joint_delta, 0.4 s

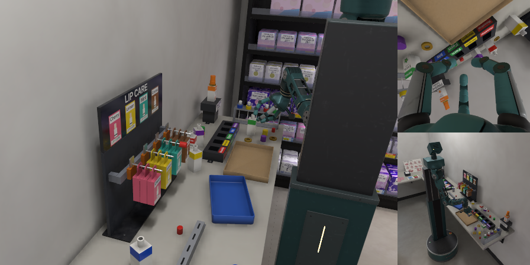R joints -29 13 106 0 -105 -87, 398 283 174, -12 67 -73, -47 61 64, 36, tips 0 -26 152, 23 13 152, -23 13 152. Torso joints 832. Base. Camera -1019 153 708, 88 26 -41, 30 -95 5

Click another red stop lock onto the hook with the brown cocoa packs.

R487578411329516400499i500500500m500500500
